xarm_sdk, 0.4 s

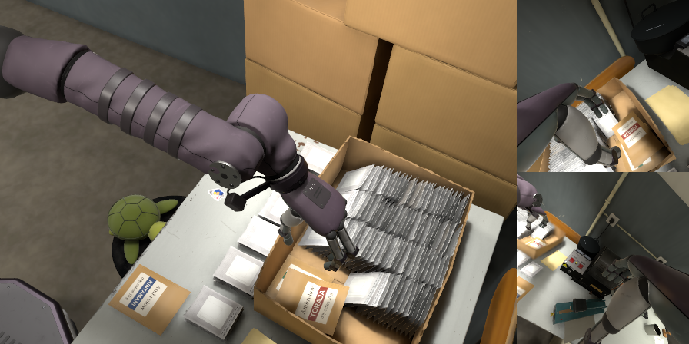R 486 53 478, 0 0 -100, 100 0 0, 114, tips 15 -24 137, 21 109 141, 4 109 141, -13 110 136, -28 111 118. L 784 445 194, 0 0 -100, -100 3 0, 62, tips 15 -4 140, 24 -81 141, 6 -80 140, -9 -32 70, -22 -31 63. Camera 924 38 951, -31 53 -79, 87 49 -1
right.set_servo_cartesian([486.2, 52.9, 478.2, -179.8, 0.1, 90.0])
right.set_gripper_position(850)
right.move_thumb(15.1, -24.4, 137.4)
right.move_index(21.1, 109.2, 140.6)
right.move_middle(3.9, 109.5, 140.5)
right.move_ring(-12.6, 110.0, 135.9)
right.move_little(-28.1, 111.1, 118.1)
left.set_servo_cartesian([783.8, 445.0, 193.6, -179.7, 0.0, -91.5])
left.set_gripper_position(460)
left.move_thumb(15.1, -3.6, 139.5)
left.move_index(23.7, -80.6, 140.5)
left.move_middle(6.2, -80.1, 140.4)
left.move_ring(-8.8, -32.4, 69.8)
left.move_little(-22.0, -31.4, 62.5)

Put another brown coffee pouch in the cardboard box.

right.set_servo_cartesian([486.3, 53.1, 478.0, -179.9, 0.0, 90.0])
left.set_servo_cartesian([734.3, 451.2, 231.9, -184.6, -0.3, -90.1])
left.set_gripper_position(459)
left.move_thumb(15.1, -3.4, 139.5)
left.move_index(23.6, -80.8, 140.3)
left.move_middle(6.1, -79.9, 140.2)
left.move_ring(-8.8, -32.5, 69.7)
left.move_little(-22.1, -31.7, 62.0)
